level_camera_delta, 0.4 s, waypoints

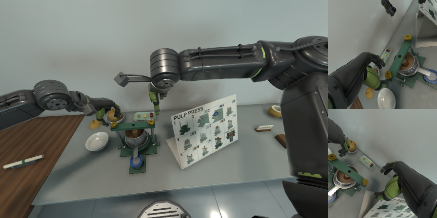R -34 295 340, 0 100 0, -20 0 98, 66, tips 14 7 124, 24 88 125, 7 88 125, -10 40 66, -21 39 60. L -234 369 327, 0 100 0, -46 1 -89, 42, tips 16 -18 124, 24 -75 125, 7 -75 125, -10 -40 66, -22 -39 60. Base. Camera 623, 0 68 73, 100 0 0

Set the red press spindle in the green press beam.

R664504486500517500501t500500500i500500500m500500500r500500499l500500499 L501500500500500500501t501501500i500500500m499500500r500500499l500500500 B500500500
